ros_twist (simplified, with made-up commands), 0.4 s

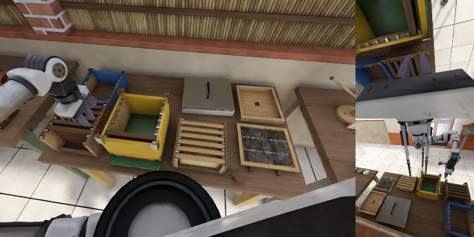R 644 211 236, 0 0 -100, -92 38 0, 25. Base. Head -15 54. Camera 240 -19 709, 56 -15 -81, -26 -97 0

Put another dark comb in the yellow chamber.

twist: {linear: {x: 0.100, y: 0.208, z: -0.065}, angular: {x: 0.00, y: 0.00, z: 0.00}}
gripper: {position: 0.025}
cmd_vel: {linear: {x: 0.000, y: 0.000}, angular: {z: 0.000}}
head: {pan: 0.00, tilt: 0.00}
